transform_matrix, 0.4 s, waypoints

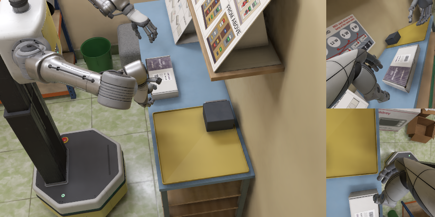R 498 -147 943, 46 61 -64, -46 -46 -76, 39, tips 14 23 134, 25 78 135, 7 79 135, -12 79 131. L 508 224 954, 19 -17 -97, -71 66 -26, 68, tips 12 -9 134, 25 -93 135, 7 -93 135, -11 -94 132. Base. Camera 455 -1254 2170, 5 64 -77, 99 -15 -6
right matrix: 0.763 -0.456 0.458 0.498 -0.643 -0.457 0.615 -0.147 -0.071 -0.763 -0.642 0.943; gripper: 0.039; thumb: 0.014 0.023 0.134; index: 0.025 0.078 0.135; middle: 0.007 0.079 0.135; ring: -0.012 0.079 0.131
left matrix: -0.678 -0.710 0.190 0.508 -0.735 0.656 -0.172 0.224 -0.002 -0.257 -0.967 0.954; gripper: 0.068; thumb: 0.012 -0.009 0.134; index: 0.025 -0.093 0.135; middle: 0.007 -0.093 0.135; ring: -0.011 -0.094 0.132
base: 0.000 0.000 0.000

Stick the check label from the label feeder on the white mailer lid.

done
